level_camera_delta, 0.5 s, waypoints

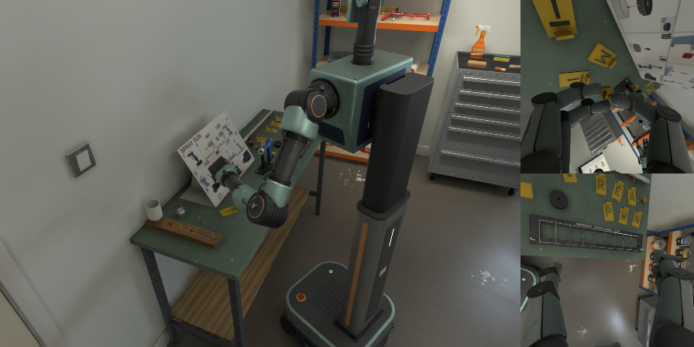R 289 715 1690, -20 86 46, 28 -40 87, 126, tips 0 -75 146, 12 74 147, -12 74 147. L -119 864 1187, 20 75 64, -44 -52 74, 5, tips 0 14 130, 12 -14 132, -12 -3 129. Base. Camera 979, -2 57 82, 100 3 0

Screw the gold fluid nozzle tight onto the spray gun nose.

R500500500i500500500m500500500 L561470559534486431495t500496497i500508496m500499500 B500500500
